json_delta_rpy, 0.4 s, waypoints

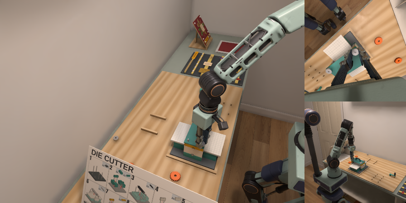R 418 117 969, 0 0 -100, 38 92 0, 23. Base. Camera 338 681 1657, 35 -67 -65, -90 -43 -4

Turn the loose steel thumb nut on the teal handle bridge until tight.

{"arm": {"position": {"x": 1.3, "y": 0.2, "z": -1.0}, "rotation": {"roll": 0.0, "pitch": 0.0, "yaw": -10.2}, "grip": 0.00}, "base": {"forward": 0.0, "left": -0.1, "turn_left": 0.0}}
